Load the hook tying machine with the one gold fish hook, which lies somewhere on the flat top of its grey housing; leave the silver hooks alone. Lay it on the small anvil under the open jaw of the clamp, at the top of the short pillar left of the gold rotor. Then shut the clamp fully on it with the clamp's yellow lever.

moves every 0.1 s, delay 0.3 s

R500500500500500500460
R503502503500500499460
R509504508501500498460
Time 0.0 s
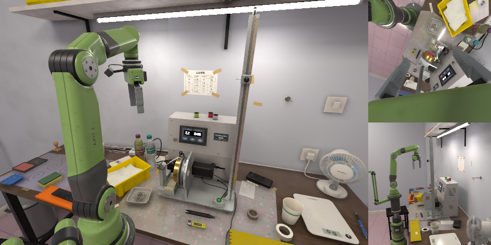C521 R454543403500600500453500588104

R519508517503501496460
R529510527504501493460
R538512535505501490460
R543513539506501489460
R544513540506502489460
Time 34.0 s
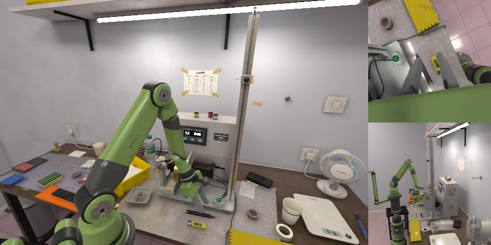C521 R521642372548585478459500409036

R499510506499490493500
R499506504500494496500
R500502501500497499500
hold
hold
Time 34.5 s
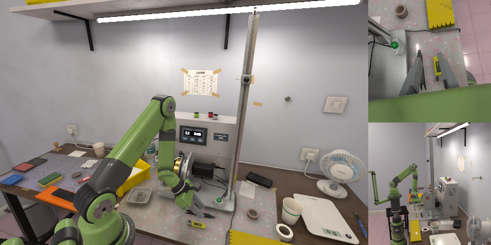C521 R521649375566575489483500401036

hold
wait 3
R499503501500500498500
R499505502499499495500
R498510504499498491500
R497513505499497489500
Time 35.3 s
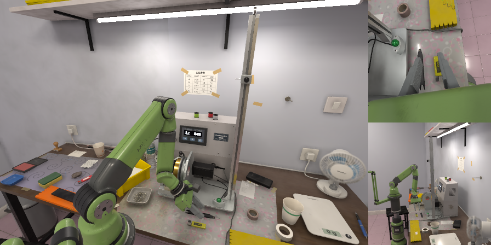C521 R521650375566574490485500401036

R496515507499497488500
R496514509499497490500
R494513512499498493500
R493511514
R492508515
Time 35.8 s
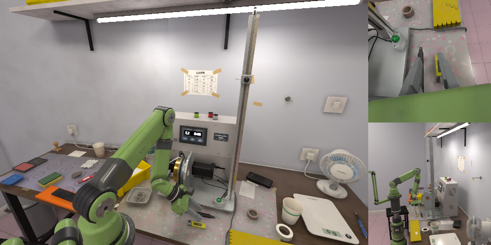C521 R519655378578562491489500401036

R492506515
R492504514
R492503513
R493501514
R494500514
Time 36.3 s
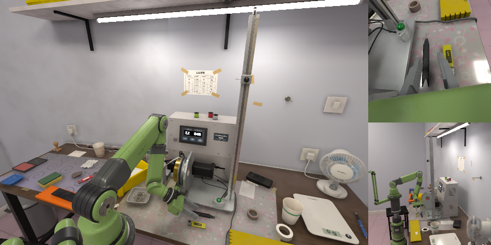C521 R516660384581559491489500401036

hold
R498498512
hold
hold
hold
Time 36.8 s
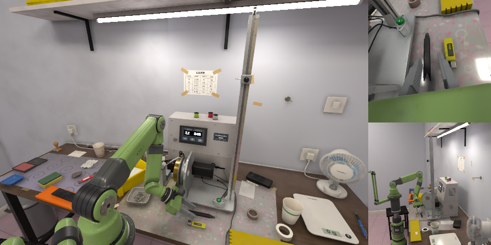C521 R514661385580560493489503401036

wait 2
R501497506
R502496501
R503496496
R504497492
R503499492
hold
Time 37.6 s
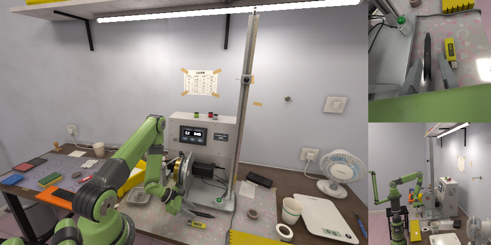C521 R514661385580559494491502400036

hold
hold
R500499499500496500500
R499498499500492500500
R497498500500490500500
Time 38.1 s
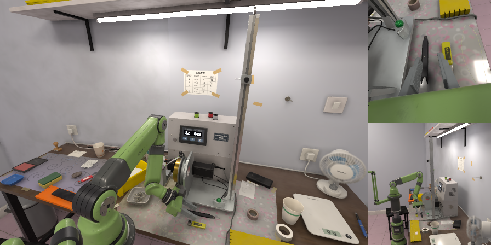C521 R515660383580559492490500400036

R495498502500491500500
R494499503500493500500
R494500505500496500500
R495501508500498500500
R498501509
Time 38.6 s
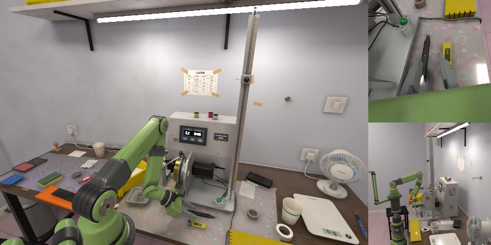C521 R514659383581559503503500400036

R500502508
R501502507
R501503505
R500503502
hold
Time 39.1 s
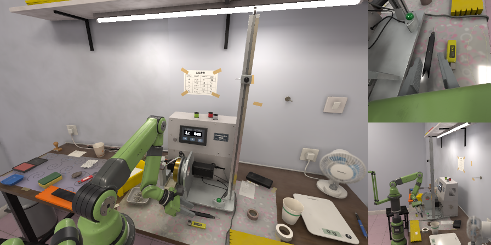C521 R512660387581559505506500400036

R500501500
hold
hold
hold
R501503500500500500496
R501506501
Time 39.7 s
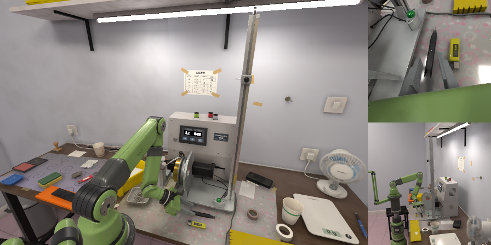C521 R513661388581559505506500400036

R501507501
R501506500
R501504500
R501503500
hold
hold
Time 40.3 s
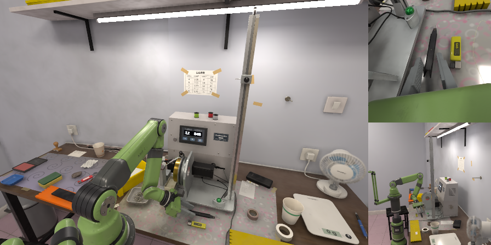C521 R513664388581559505506500400032

hold
R501502500500500500468
R502503500
hold
hold
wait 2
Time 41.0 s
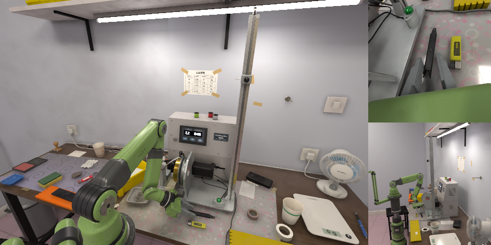C521 R514664388581558504505500400022

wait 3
R500500500
R500499500
R500496499
R500494498
R499492498
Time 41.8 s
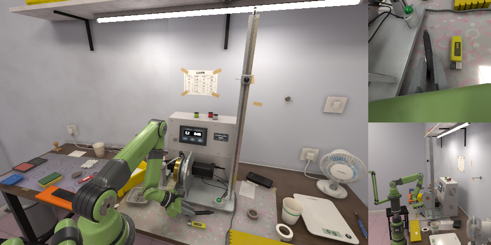C521 R514664388581559505506500400016

R500492497
R500493493
R500495489500501500500
R500496487
R500496485500501500500
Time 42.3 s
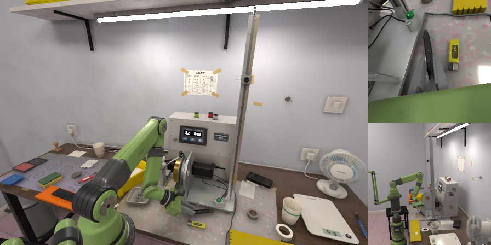C521 R514661386581559505506500400016

R502495485500502500500
R503495486500503501500
R505494487500503502500
R506493488500503502500
R506494491500503502500
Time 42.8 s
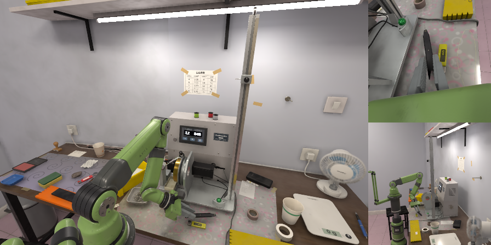C521 R514658379580559502503500400016

R504496495
hold
hold
R500500500
hold
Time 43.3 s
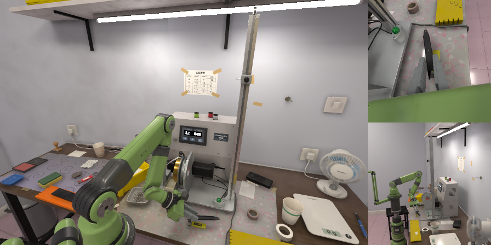C521 R516656375579561500499500400016

hold
R502496498500503502500
R505492496500506505500
R509485493500511508500
R511480491501515511500
R511479491502519513500
R509481493503520514500
R507484497504520514500
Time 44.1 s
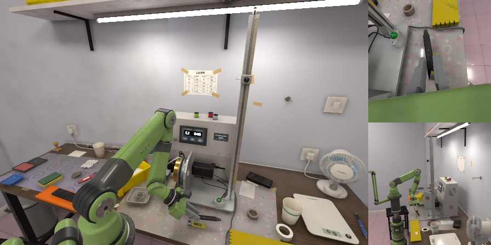C521 R519652373573567491488500401016

R506486500505521513500
R505487502506521513500
R505488503507521512500
R505488502508521512500
R504488502508521511500
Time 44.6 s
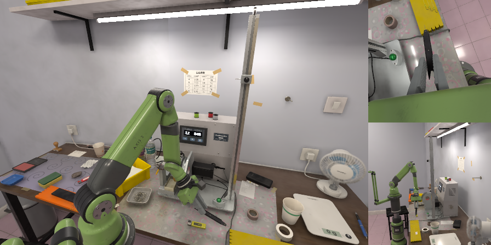C521 R523643371549583475454500411016

R504488503509521510500
R503488504510521510500
R504490505512520510500
R503493506513518510500
R503496507515517510500
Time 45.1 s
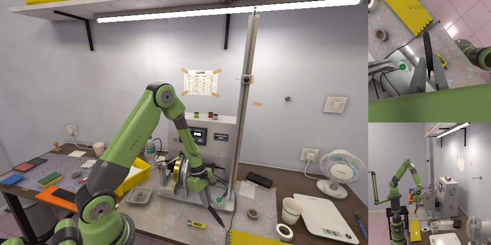C521 R526637373523594475425501433016

R502498508517516510500
R503499509518515509500
R503499509519515508500
R503500509519514507500
R503500509520511506500
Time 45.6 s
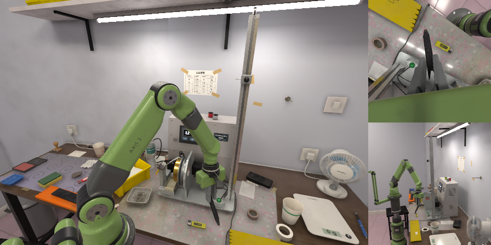C521 R527634376502600497409500459016

R503502509522507506500
R503503508523503506500
R503503508524501506500
R503503508524500506500
R502504506521500505500
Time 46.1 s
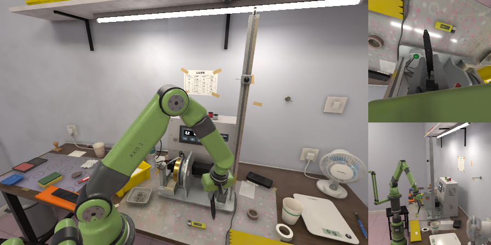C521 R529634380492595532403500477016

R502505505517500503500
R501506503510500501500
R500507501
R500506500
R500505500
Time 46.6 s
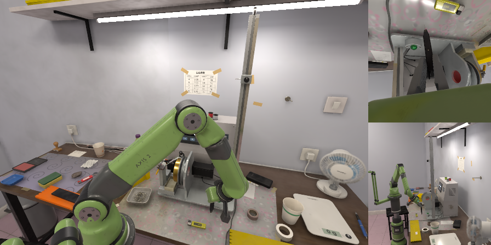C521 R530636384486577563402500478016

R500505500
hold
R500506500
hold
hold
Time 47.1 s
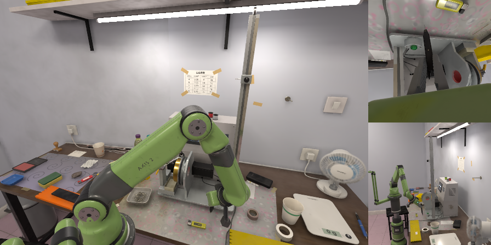C521 R530638384485575564402500478016

hold
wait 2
R499505500497499499500
R499505500495499499500
R499505499493500498500
R499505498490500497500
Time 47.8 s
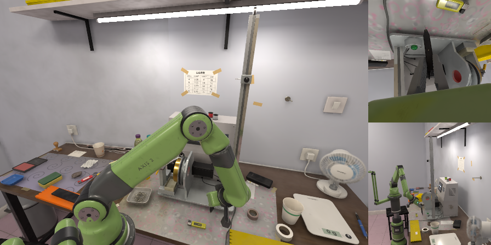C521 R530638384485575564403500478016

R499505498488500497500
R500504498486499497500
R500504498486499497500
R500504497486500496500
R500504497486500496500
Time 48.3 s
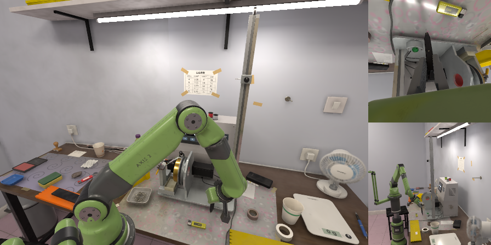C521 R531638383488584553403500478016

R500504497486500497500
R500504497486499497500
R500504497486499496500
R500504497487500496500
R501503498487500496500
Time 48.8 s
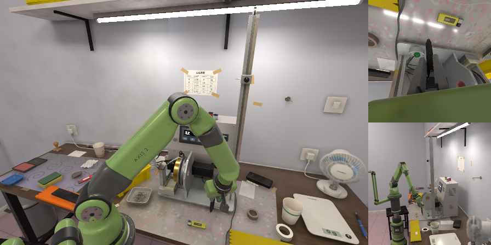C521 R531638382492594534403500477016

R501503498487500497500
R501503498489500497500
R500503497492500498500
hold
hold
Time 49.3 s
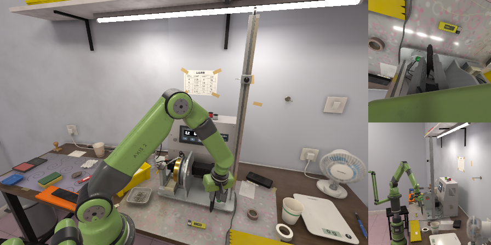C521 R531638381496599516403500477016

R500503498498500499500
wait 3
R500502499
R500500499
R500496499
R500489500
R498475506499501499500
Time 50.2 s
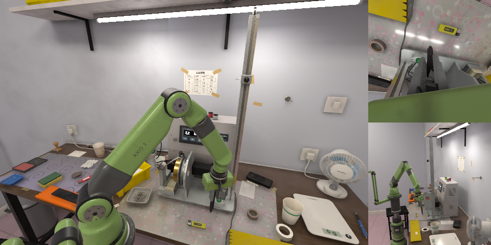C521 R531638381497599513403500478016

R496463511498502499500
R494454514497503500500
R493450516496503500500
R492448518497504499500
R490449520497505499500
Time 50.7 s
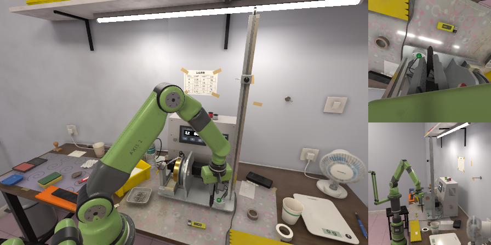C521 R530627384499599510402501479016

R487450522497505499500
R484452525497506499500
R481452528498507498500
R480454529499508498500
R478456531499508498500
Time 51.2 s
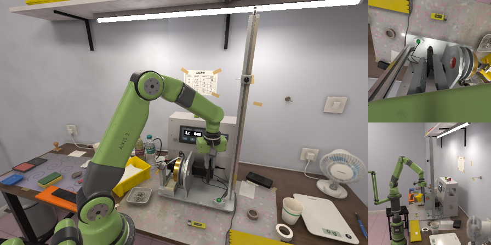C521 R525600393501600504401501487016

R477460532498508498500
R474466534498509498500
R471474536499509498500
R468484539499510497500
R464490541500510496500
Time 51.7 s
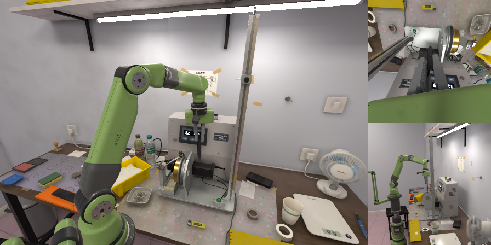C521 R514578409505600501400505501016

R464498540500510496500
R465503538500509497500
R471512533500508497500
R476519526500506497500
R482528518500504497500
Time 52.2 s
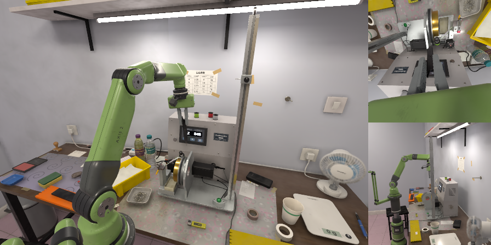C521 R497572429512599498402512518016

R487535511500503497500
R491539507500502498500
R492542506500502498500
R494541504500501498500
R496537503500501498500
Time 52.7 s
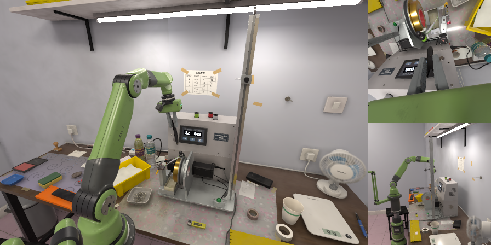C521 R487585439517598495405517527016

R499534501
R502531500
R504528499
R505527499
R505526498
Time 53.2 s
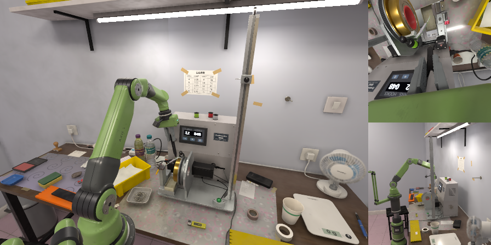C521 R485604441519598495406520529016

R504525498
R503521499
R503518499
R503515499
R503514498
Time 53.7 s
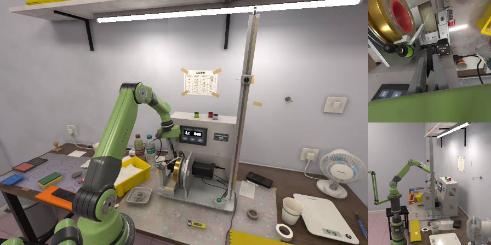C521 R487617440519598495406520529016

R502511498
R501508499
R501503500
hold
R500500500
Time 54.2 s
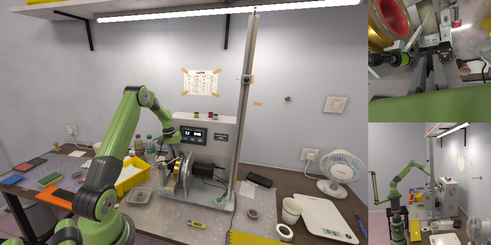C521 R488625439519598495406520528016

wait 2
R500501500
R501503500
R501505499
R502507499
R502509499
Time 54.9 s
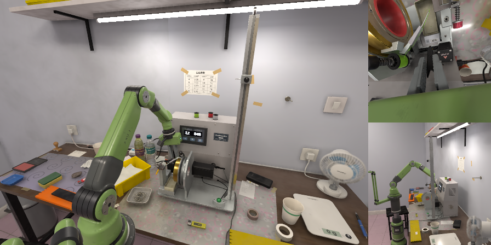C521 R489625439519598495406520529016

R502510499
R502509499
R502508499
R501506499
R500504499
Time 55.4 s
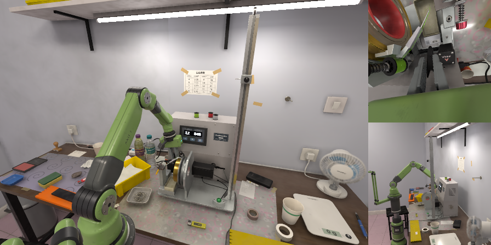C521 R489629439519598495406520529016

R500503500
R500503500
R500503500
hold
hold
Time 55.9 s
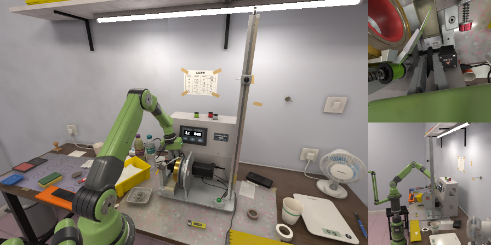C521 R490632438519598495406520529016

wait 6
R500501500
R501501500500500499500
R501501500500502498500
R501501500501503498500
R501501499501503497500
R501501499501504497500
R501501499501506497500
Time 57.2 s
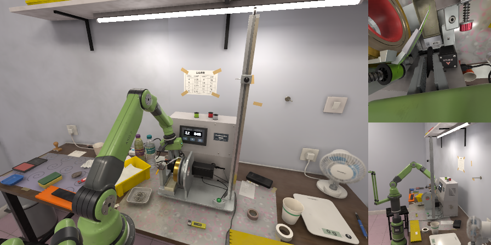C521 R490632439521598495407521530016

R502501499502509498500
R502501500503512498500
R503501500504515497500
R503501500505517497500
R503501499506517497500
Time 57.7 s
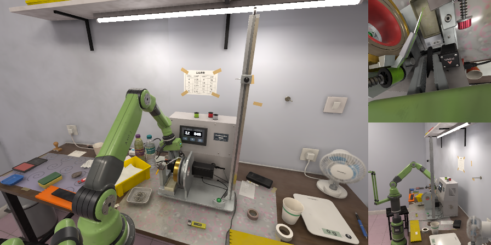C521 R490632438524597495412524541016

R502501499507519497500
R501501499507521496500
R501501499507522497500
R501501499508522497500
R501501499508522497500
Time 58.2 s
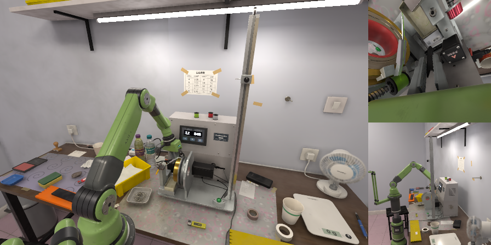C521 R492633438528596497430523568016

R500501500508523496500
R500501499509524498500
R502500498509523500500
R503500498509523501500
R502500499507522501500
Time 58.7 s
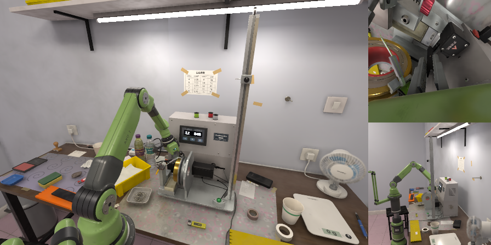C521 R492633438532595498463515592016

R500500500506522500500
R500501501505520499500
R500501501504516499500
R500500500502511500500
R500500500501506500500
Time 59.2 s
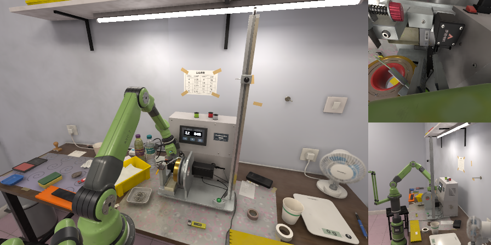C521 R493633437531595498502502600016

hold
hold
hold
hold
R500500500500501500500
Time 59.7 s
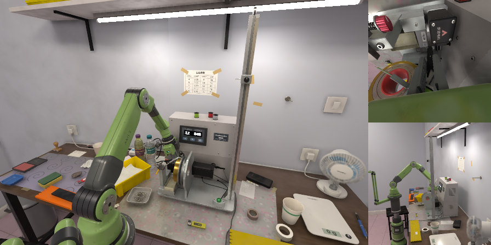C521 R493633437532595496515499599016

hold
R499500499500503500500
R499500498500505500500
R499501498500506500500
R499501499499505500500
R499501498498505500500
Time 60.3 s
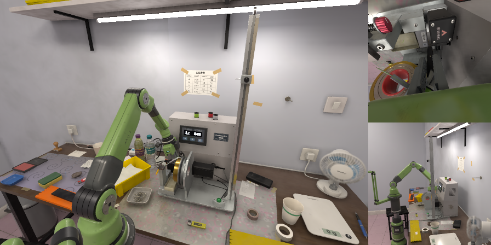C521 R492633437532595495519499598016

R498501497498504500500
R498501497498504500500
R498501497497503501500
R499500497496503501500
R499501496496503501500
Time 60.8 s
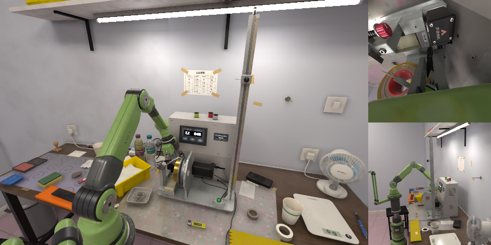C521 R492633436532594491527500596016

R499501497497503501500
R499501497497503501500
R499501497497502501500
R498501496497502501500
R498501496497502501500
